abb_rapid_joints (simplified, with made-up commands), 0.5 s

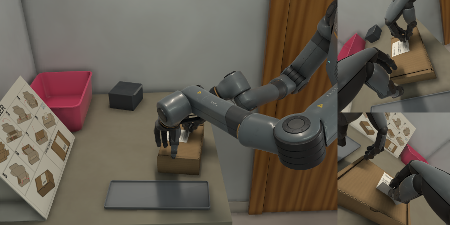R joints 21 16 -51 104 -16 -77 61, 554 7 880, 22 0 -98, 98 1 22, 0, tips 16 40 123, 24 52 124, 6 52 125, -12 46 120. L joints 48 59 -56 100 86 -51 -25, 592 144 889, 1 2 -100, -40 92 2, 45, tips 17 -15 124, 26 -76 125, 6 -77 125, -15 -77 121. Torso joints 673. Base. Camera 394 1103 1577, 18 -85 -50, -98 -19 -3
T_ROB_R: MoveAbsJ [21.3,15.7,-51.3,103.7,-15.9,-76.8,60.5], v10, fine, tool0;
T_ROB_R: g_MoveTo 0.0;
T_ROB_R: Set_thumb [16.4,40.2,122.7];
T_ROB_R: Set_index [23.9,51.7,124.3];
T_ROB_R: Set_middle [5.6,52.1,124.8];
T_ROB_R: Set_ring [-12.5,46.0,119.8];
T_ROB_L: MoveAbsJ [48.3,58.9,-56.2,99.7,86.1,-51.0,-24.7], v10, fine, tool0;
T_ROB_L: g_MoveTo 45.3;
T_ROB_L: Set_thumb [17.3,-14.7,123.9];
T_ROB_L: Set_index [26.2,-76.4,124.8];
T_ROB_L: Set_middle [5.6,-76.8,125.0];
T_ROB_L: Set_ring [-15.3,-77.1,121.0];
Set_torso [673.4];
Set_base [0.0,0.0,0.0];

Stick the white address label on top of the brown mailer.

T_ROB_R: MoveAbsJ [28.3,11.8,-46.0,96.1,3.4,-86.5,54.0], v80, fine, tool0;
T_ROB_R: Set_thumb [19.2,55.1,116.3];
T_ROB_R: Set_index [23.0,41.3,119.9];
T_ROB_R: Set_middle [5.6,47.0,122.3];
T_ROB_R: Set_ring [-12.9,45.7,119.7];
T_ROB_L: MoveAbsJ [47.9,51.7,-60.8,96.2,78.1,-47.5,-20.6], v150, fine, tool0;
T_ROB_L: g_MoveTo 15.2;
T_ROB_L: Set_thumb [17.8,-28.4,121.5];
T_ROB_L: Set_index [25.3,-64.0,123.3];
T_ROB_L: Set_middle [5.6,-66.6,123.5];
T_ROB_L: Set_ring [-14.8,-69.0,121.0];
